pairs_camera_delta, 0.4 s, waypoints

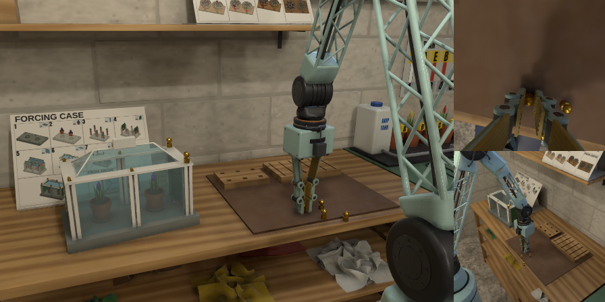R 228 158 1152, -1 95 32, 90 -14 42, 15. Camera 550, 1 -95 -32

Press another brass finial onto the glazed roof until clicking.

position x=-2 y=-13 z=-5 rotation rx=+0.2 ry=+0.0 rz=+0.3 grip=-15
